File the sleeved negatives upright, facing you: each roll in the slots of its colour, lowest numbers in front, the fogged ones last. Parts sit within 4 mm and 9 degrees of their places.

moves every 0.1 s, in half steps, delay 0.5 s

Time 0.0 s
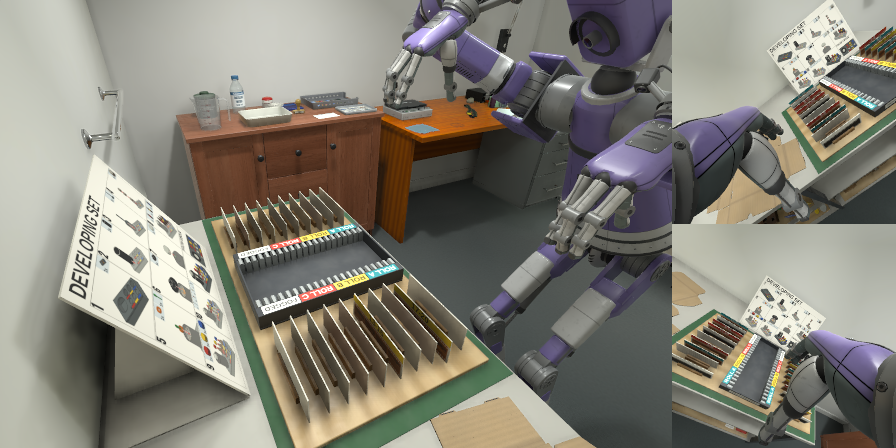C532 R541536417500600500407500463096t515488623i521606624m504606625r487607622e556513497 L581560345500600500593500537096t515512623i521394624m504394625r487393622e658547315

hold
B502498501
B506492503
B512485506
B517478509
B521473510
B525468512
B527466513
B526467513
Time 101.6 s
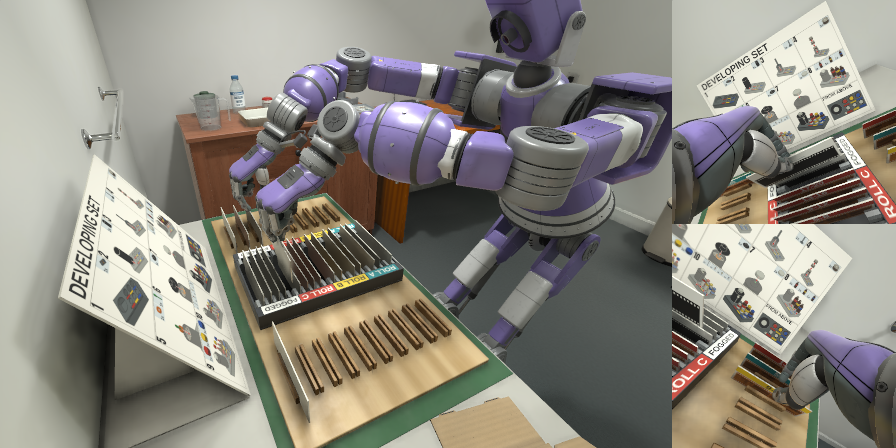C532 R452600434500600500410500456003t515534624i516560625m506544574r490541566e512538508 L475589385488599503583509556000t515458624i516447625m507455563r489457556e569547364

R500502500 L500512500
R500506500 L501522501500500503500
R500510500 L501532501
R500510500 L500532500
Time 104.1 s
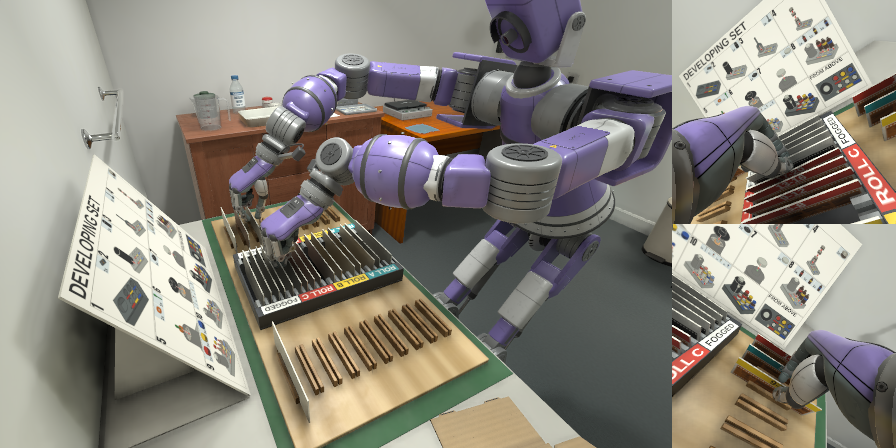C532 R451607434500600500410500456000t515537624i516558625m506544574r490541566e511541508 L474606387490599495583512555000t515459625i516446626m507455563r489457556e567555367

R500466500t501509497i501492497m501500497r500500497 L503476479501502499500t501507500m500501504r501503506
R500448500t501512495i502489495e503472503 L508470456i500498500m500503505r501502506
R501436499i502490496m500500497r500500497e504468504 L514470429501504496500m500502504r501501505
R504436498i502489496m500500497r500500497e506468503 L517478410503506494500t500499500i500501500r500500504
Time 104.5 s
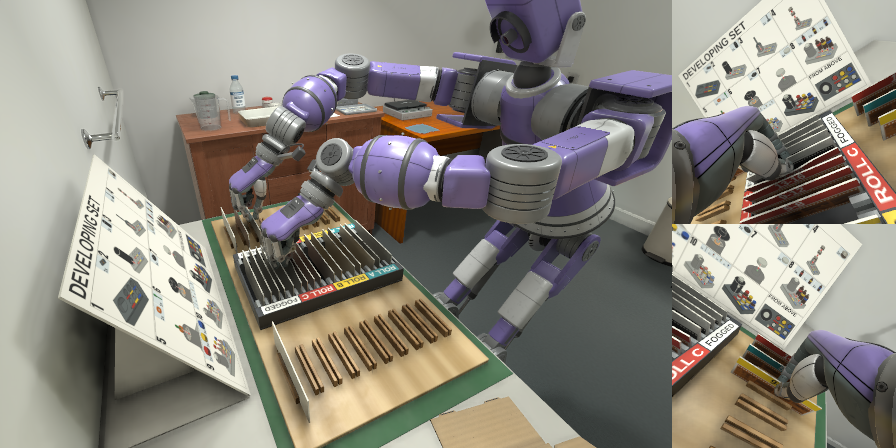C532 R451607434500600500410500456000t515541625i516555626m506544574r490541566e511541508 L474606387490599495583512555000t515461624i516444626m507455563r489457556e567555367

R515452489m500500497 L518490397503508494500m500500502
R531464477500502500500m500500497r500500497 L520502389504508493500t500498500m500499502
R551480462497504500500 L523504386504508493500
R563492454496506502500m500500497r500501497 L521504387503508494500
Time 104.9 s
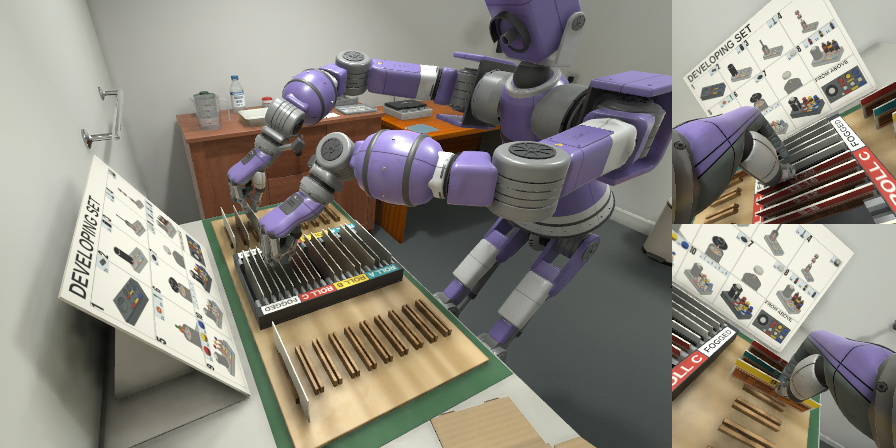C532 R451601434500600500410500456000t515542624i516554625m506544572r490541564e512538508 L475602383490599495583511554004t515468624i516440626m507457568r490460562e568553364

R573500450496506502500e502484480 L518504397501506496500m499499501e520498481
R579500445494506500500e502482474 L517504407501506496500m499499501
R582500442496506499500t502511496m500500497r500501498e501484466 L514502431501504496500m500499501
R582502442496508499500 L509502454501504499500
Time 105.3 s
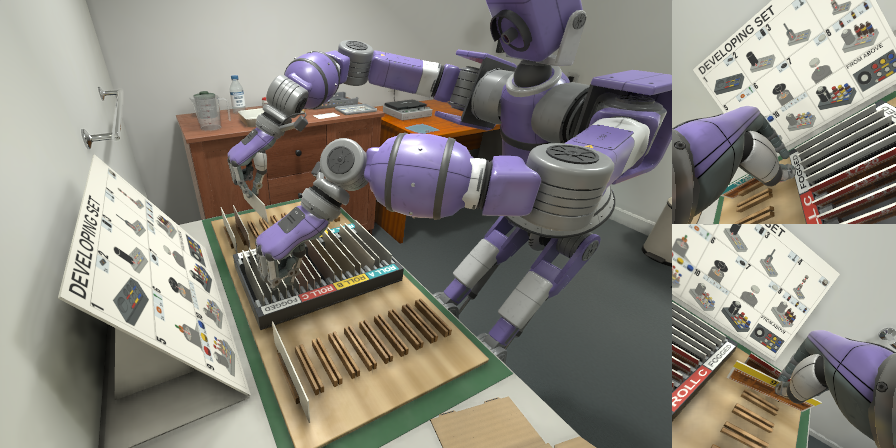C532 R455590432500600500410500456000t515542624i517554625m506544568r490541561e513533508 L479599362495600497586506550002t515467624i516441626m507458572r490460566e576551356

R579502442494508500500 L505502477
R581502444494506500500 L501502490500500500500
R575500447496506499500e505490447
R567500453496506499500e507486450
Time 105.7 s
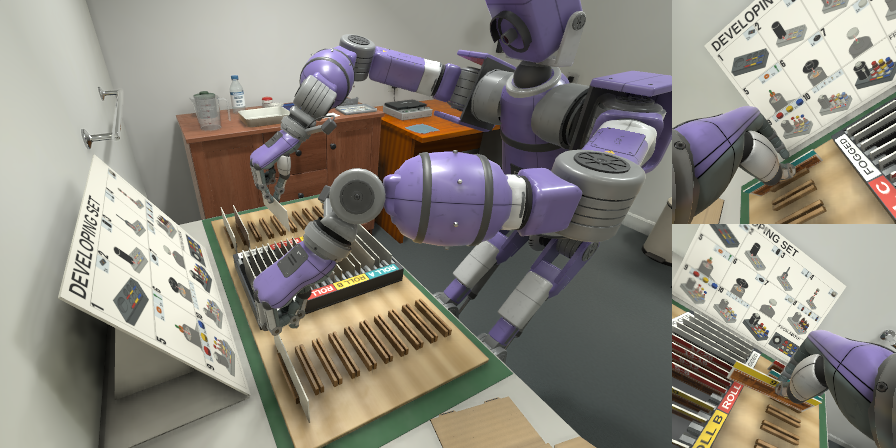C532 R470589421499600496408497460000t515542624i517554625m506544565r490542558e513530505 L483600340499600499589501546002t515466624i516441626m506457573r490460566e581552351

R552500464497504500500
R533500476
R516500488
hold
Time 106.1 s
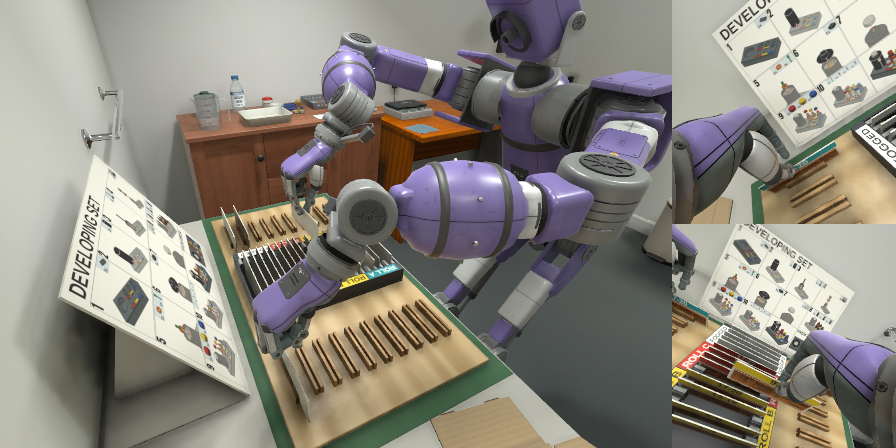C532 R487589408498600492406496465000t515542624i517554625m506544563r490543556e513528496 L484600333500600500590500544003t515466624i516441626m507456574r490460566e581552351

hold
R500500500
R500502500
R500510500499500501500 L500502500
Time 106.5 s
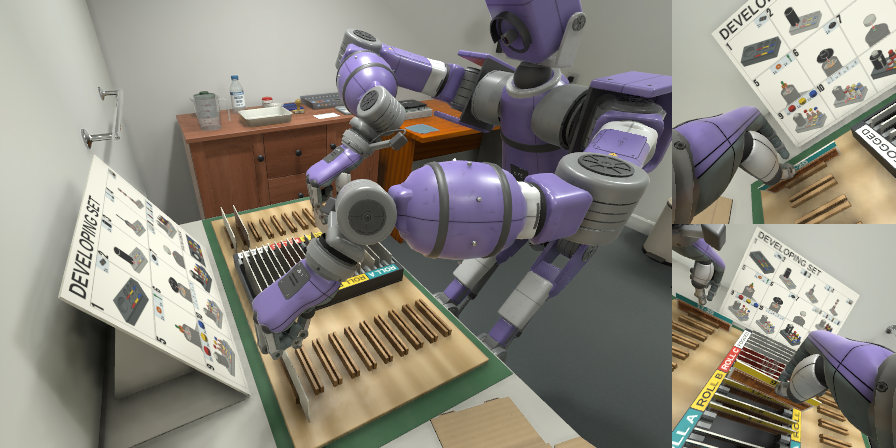C532 R498589400498600490405495468000t515542624i517554625m506544563r490543556e514526487 L484600333500600500590500544003t515466624i516441626m507456574r490460566e581552351

R501522501497496503500 L500504500
R501530501 L500506500
R501532501499498501500 L500508500
R500530500 L500512500
R500526500 L500514500
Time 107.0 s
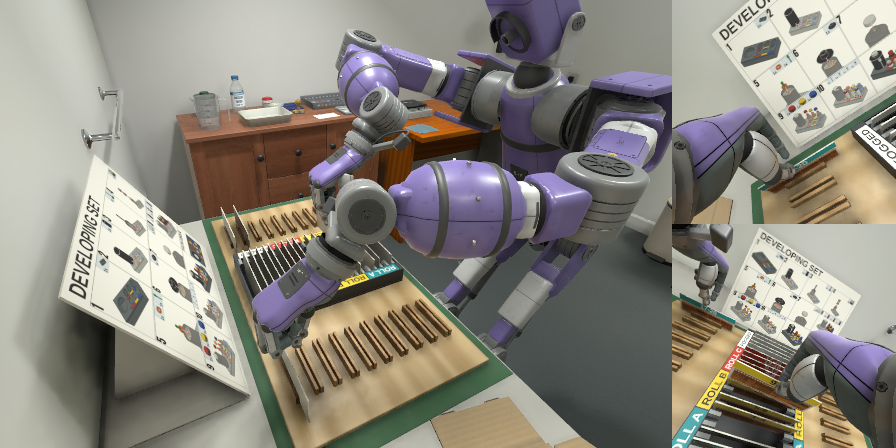C532 R499589400498600490405495468000t515542624i517554625m506544563r490543556e514526486 L484600334500600500590500544003t515466624i516441626m507456574r490460566e581552351

R499522504 L500514500
R496518507 L500512500
R497516506501500501500 L500512500
R500518500e501502490 L500512500
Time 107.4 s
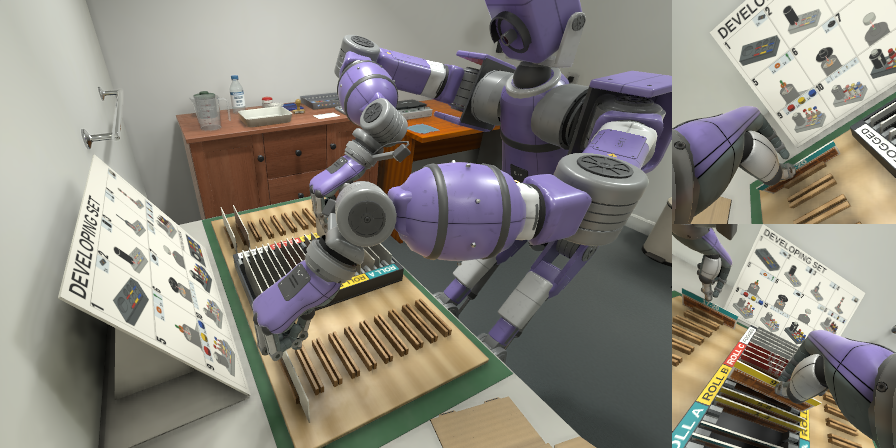C532 R499595400497599489406493467000t515542624i517554625m506544563r490543556e514530486 L484601334500600500590500544003t515466624i516441626m507456574r490460566e581553351

R503520494507500504500 L500512500
R502518491512500505500 L500510500
R505518491510500504500
R503512494507500504500 L500502500
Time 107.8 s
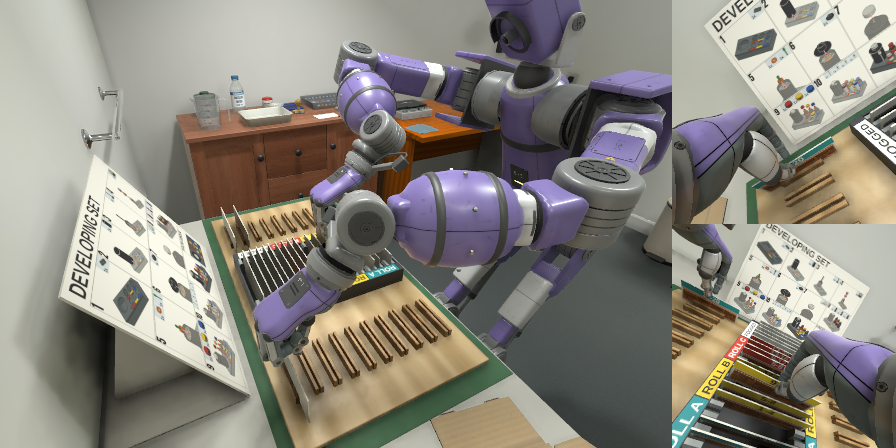C532 R498600401496599489406493466000t515542624i517554625m506544563r490543556e513533487 L484604334500600500590500544003t515466624i516441626m507456574r490460566e581554351

R503508497
hold
hold
hold
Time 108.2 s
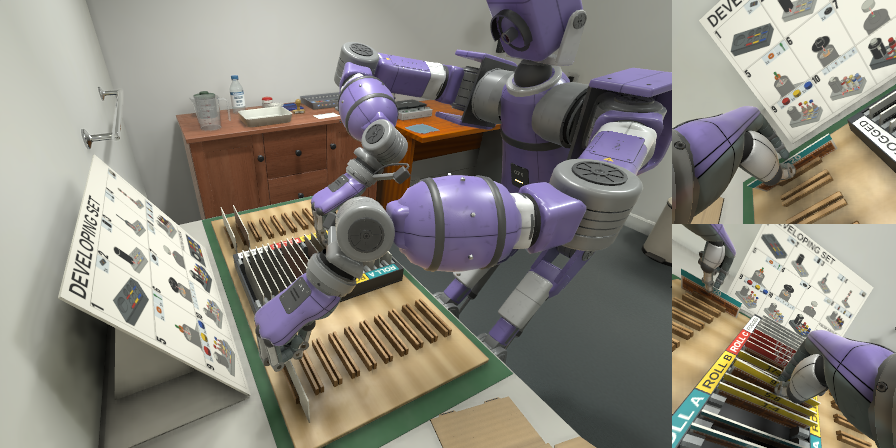C532 R499604400494600495406492466000t515542624i517554625m506544563r490543556e514533481 L484607334500600500590500544003t515466624i516441626m507456574r490460566e581555351

hold
R500502500t501505498i501495498m500501500 Lt500495500i501506500
R500504500t501500500i500499500m500500499
Rt500499500i500501500m500499500 Lt500495500i501507500
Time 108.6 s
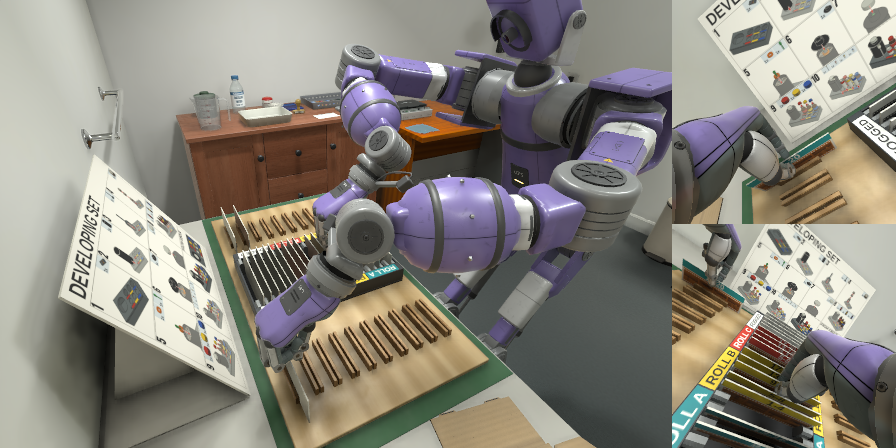C532 R499605399492600497406492466000t515542624i517554625m506544563r490543556e514534480 L484607334500600500590500544003t515466624i516441626m507456574r490460566e581555351

Rt500499500i500502500m500499500 Lt499495500i500505499
Rt500498500i500503500 Lt499497500i500502500
Rt500498500i499504500 Lt500496498i501505498
R500494500t500496500i499505500 L500494500t501492496i502510496m500500497r500499498
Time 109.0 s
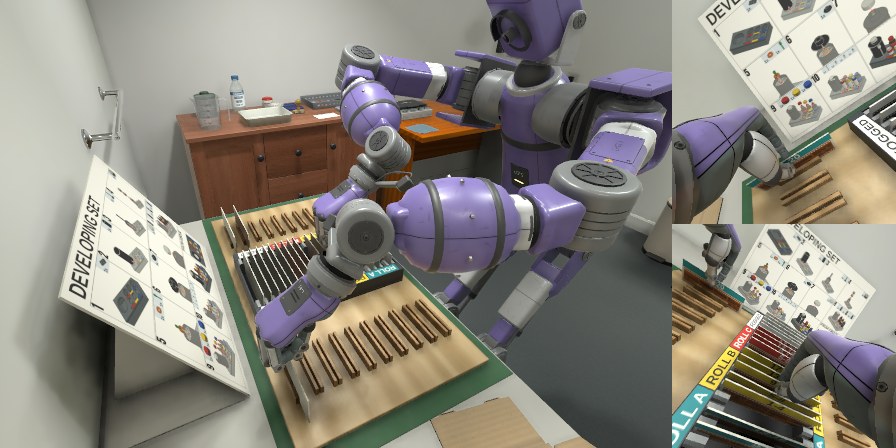C532 R499605399492600497406492466000t515542624i517554625m506544563r490543556e514534480 L484607334500600500590500544001t516465624i516442626m507456574r490460566e581555351

R496488502i499506501 L500484500t501489496i502513495r500500497
R481476509500498500500t500497500i499506501 L500464500t501489496i502511496m500500497r500500497
R463468520t500498500 L500448500m500500497r500500497
R441470533501498499500t500499500i499505501 L499440501m500500497r500500497
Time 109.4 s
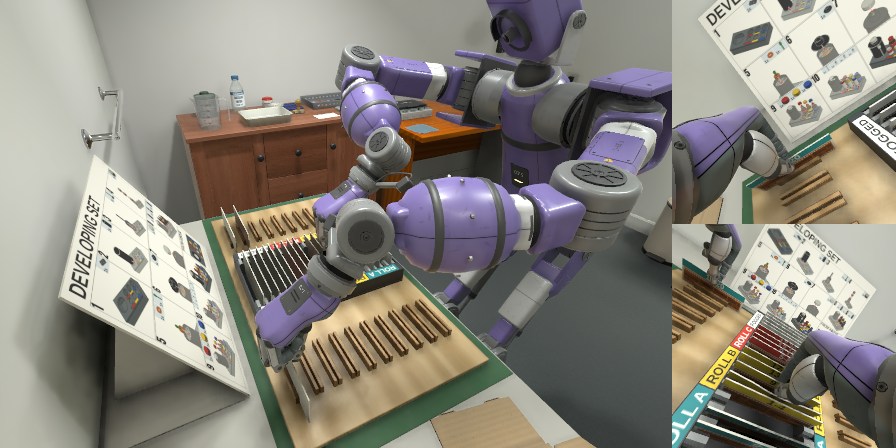C532 R499606399492600497406492466000t515539624i517555625m507544563r490543556e514534480 L484607334500600500590500544000t515461625i516446626m507456574r490460566e581555351

R425480540501496496500i500499500m500501504r500499504e495490550 L500440503m500500497r500500497
R416490548501494496500m500500504r500499505e495496553 L507450520
R409498553501494496500t500499500m500500508r500499505e495506553 L513464539499498501500m500500497r500499497
R404502556503496497500m500500505r500499505e495514547 L523478561500496503500e527482479
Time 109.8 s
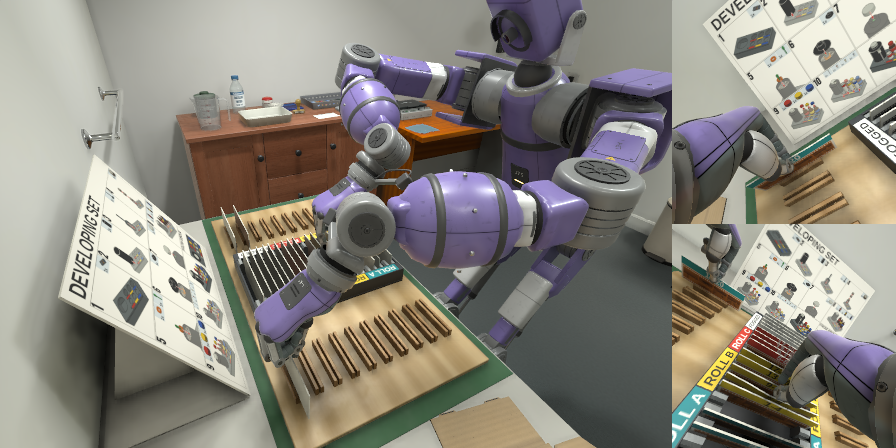C532 R498603400493600497407492465000t515536624i516557625m507544563r490543556e514533481 L484603334500600500590500544000t515460624i517448625m507456571r490460563e581554351

R405504554503496497500m500500503r500499505e496516534 L528494579502496504500
R406504553500494497500m500500502e496518529 L533500592502496504500t502490497m500499497r500499498
R406504553500494497500m500500502e498520523 L536502597503494503500
R412504550501496499500m500500502e496518510 L536502603503494503500
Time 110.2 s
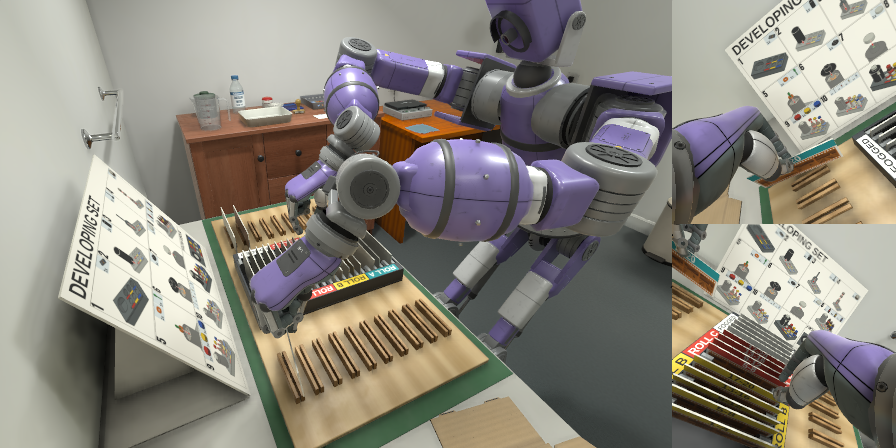C532 R484599408495600498408494462002t515535624i516560625m507544566r490542559e513531492 L485591335500600500590500544000t515460624i517448626m507456567r490460560e582548350

R423504543501496499500m500500502e497518503 L536502600502494504500
R441502533501496499500e499514499 L535500602503494506500
R461502522 L536502600504494504500
R481500509 L536502603503496503500
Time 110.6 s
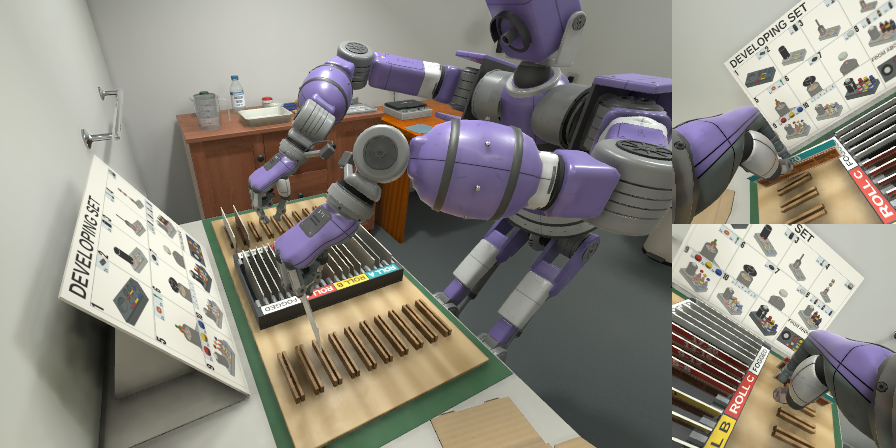C532 R461599421498600499409498458002t515534624i516559625m507543571r490540565e512535501 L491589354496600500588504547000t515460624i517448626m507456564r490458556e588546345

R494502503 L535502599502496504500
L533500595502496504500
L528500582503496503500
L521500563501496501500e471492525
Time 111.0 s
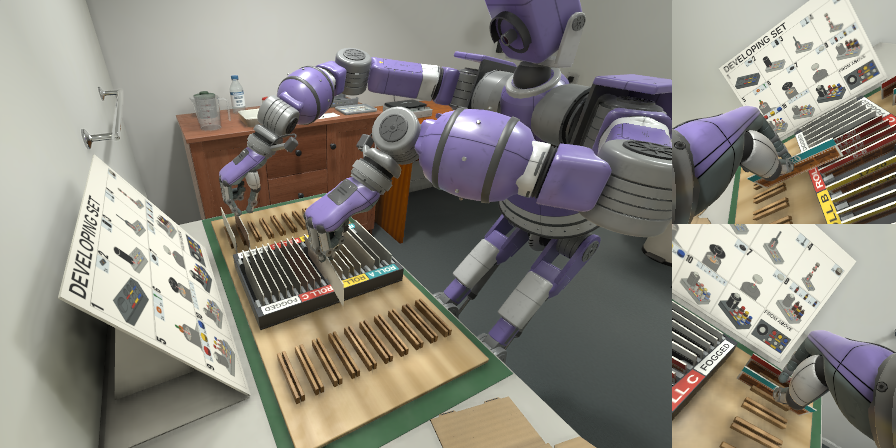C532 R447600429500600500410500456002t515534624i516559625m507543573r490540566e511538501 L498589372492600501586506551000t515460624i517448626m507455563r490458556e588546345

L515502543
L507500520
hold
L500500500
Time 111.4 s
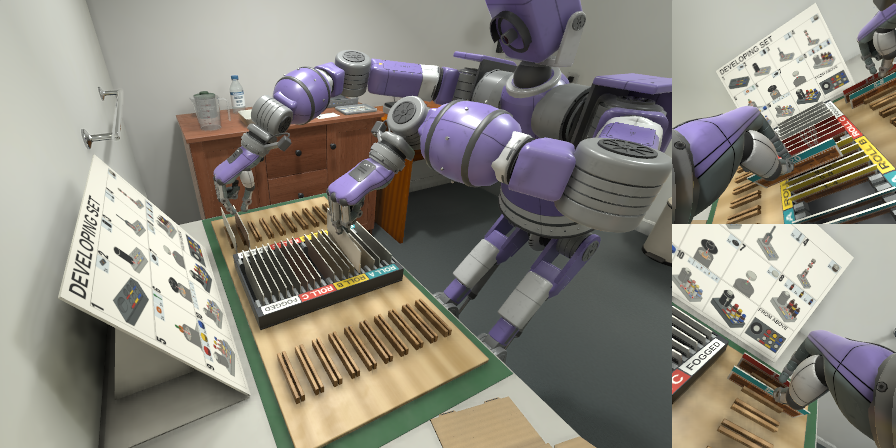C532 R445600430500600500410500456002t515534624i516559625m507543574r490540566e511539501 L505589393489599502584508554000t515460624i517448626m507455563r490458556e583547349

L500500500
L500502500
L499510499
R500504500 L499522499499498501500t503490496r500499500
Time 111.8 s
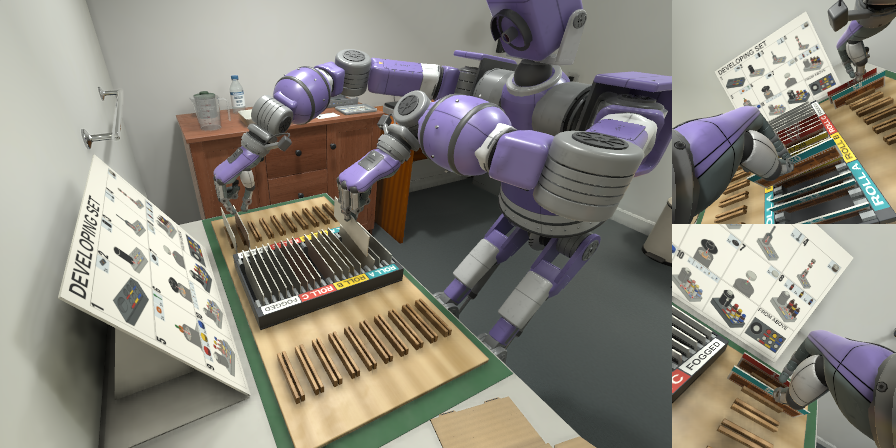C532 R445600430500600500410500456002t515534624i516559625m507543574r490540566e511538501 L509589403488599502583509556000t515460624i517448626m507455563r490458556e579546353

R500508500 L500530500
R500510500 L500534500
R500510500 L500530500
R500514500 L501528499
R500516500 L503524497
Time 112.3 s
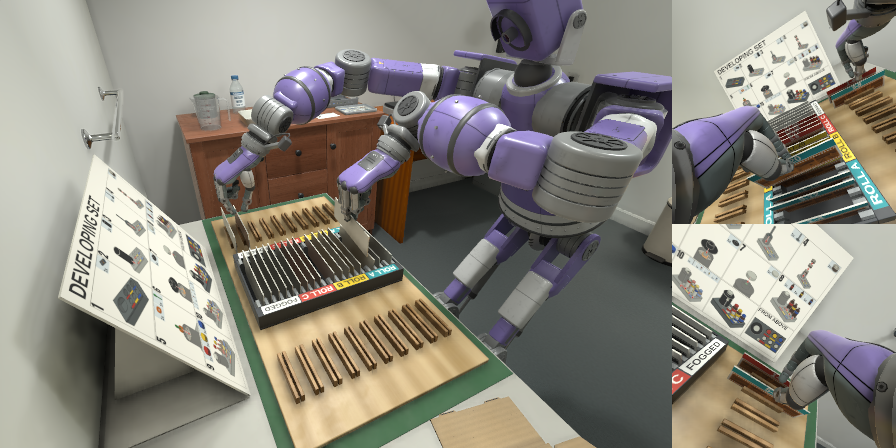C532 R445600430500600500410500456002t515534624i516559625m507543574r490540566e511538501 L509590403488599503583509556000t515460624i517448626m507455563r490458556e578546353

R500514500 L503518494
R500512500 L501516496
R500512500 L501518499499500499500
R500510500 L497518503493500496500
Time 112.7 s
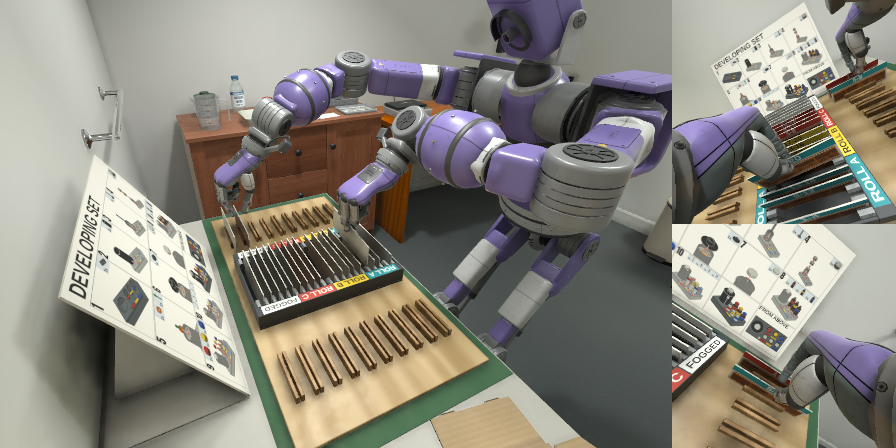C532 R445602430500600500410500456002t515534624i516559625m507543574r490540566e511540500 L508597403487599502582510556000t516460624i517448625m507455563r490457556e578551353

R500508500 L495518509488500495500e478496518
R500506500 L495516509490500496500
R500504500 L497512506493500496500
R500500500 L499506504
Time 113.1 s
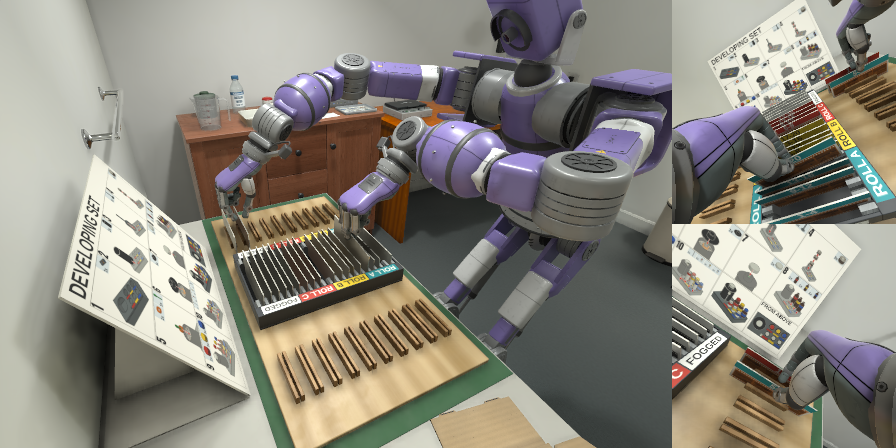C532 R445605430500600500410500456002t515534624i516559625m507543574r490540566e511541500 L509601402487599502582510556000t516460624i517448625m507455563r490457556e579553353

hold
L500502500
hold
hold
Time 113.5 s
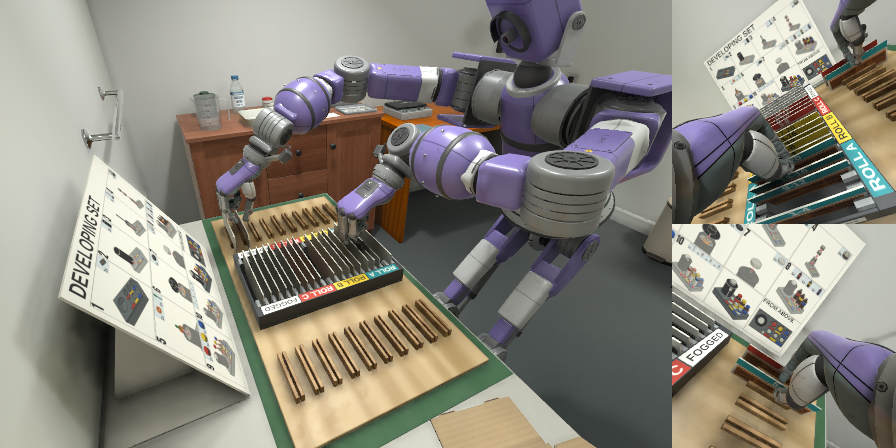C532 R445607430500600500410500456002t515534624i516559625m507543574r490540566e511542500 L508605403490599496582511556000t516460624i517448625m507455563r490457556e576553356

hold
hold
Rt500501500i500499500 L500502500t502491497i501509496
Rt500504500i500496500 Lt501496499i500504499
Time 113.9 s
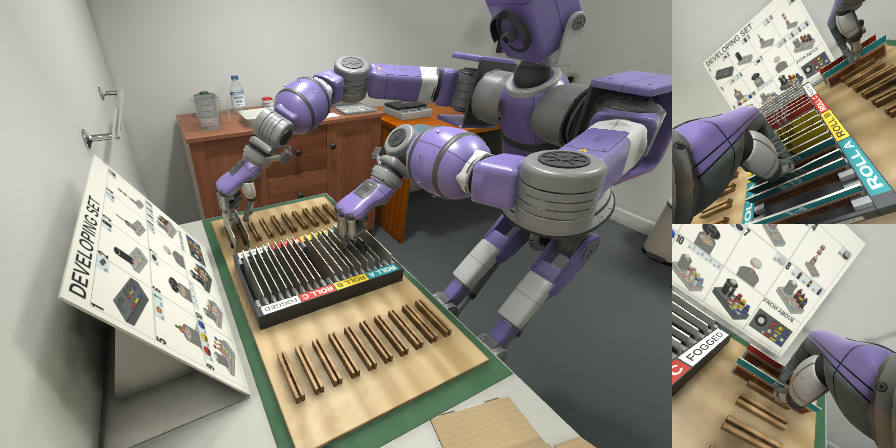C532 R445607430500600500410500456002t515534624i516559625m507543574r490540566e511542500 L508605404491599494583511555000t516460624i517448625m507455563r490457556e575553357

Ri500496500 L500502500t500501500i500499500
Rt500504500i500495500 L500502500
Rt500504500i501495500 Lt500502500i500498500
Ri501495500 L500500500t500502500i500498500
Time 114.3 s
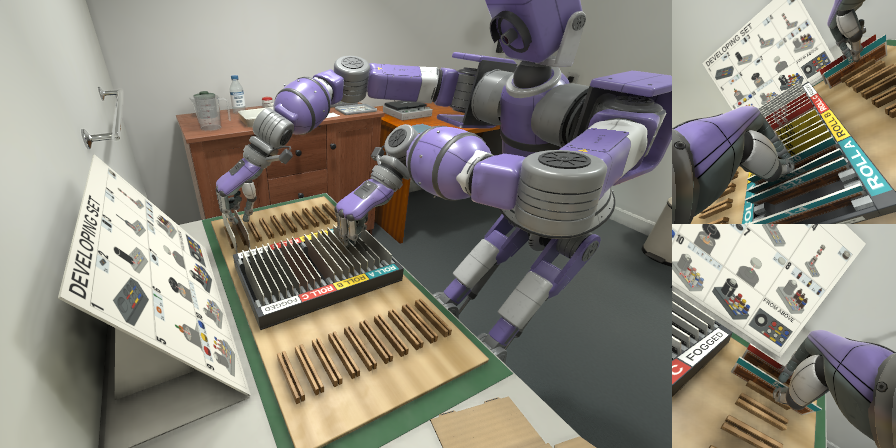C532 R445607430500600500410500456002t515534624i516559625m507543574r490540566e511542500 L508605404491599494583511555000t516460624i517448625m507455563r490457556e575553357

R500494500t500501500i500498500 L500494500t501504500i500496500
R500484500t501504499i501495498 L501486499t501505500
R500464500t501508497i501491496m500500497r500500497 L511472485
R500446500t501512495i502490495 L520458469501502499500t500503500
